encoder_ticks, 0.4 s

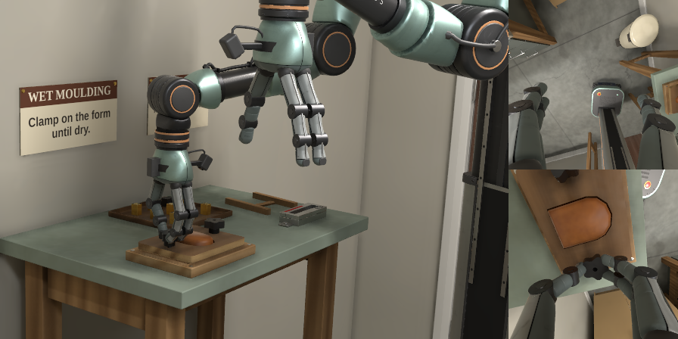R joints 18 -3 63 -2 -80 -101, 506 -216 62, 1 0 -100, -20 98 0, 19, tips 0 -18 145, 12 18 146, -12 19 146. L joints 33 -3 83 -3 -116 90, 569 215 295, 0 0 -100, 0 -100 0, 126, tips 0 75 145, 12 -74 147, -12 -74 147. Torso joints 945. Base. Camera 1120 1073 469, -51 -84 -20, -86 51 5
2248,2019,2766,2022,1136,903,19,0,-18,145,12,18,146,-12,19,146,2421,2010,2991,2013,733,3077,126,0,75,145,12,-74,147,-12,-74,147,945,0,0,2048

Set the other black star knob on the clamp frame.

2242,2017,2771,2017,1136,1426,4,0,7,133,12,-3,137,-12,1,139,2421,2010,2990,2012,733,3077,126,0,75,145,12,-74,147,-12,-74,147,945,0,0,2048
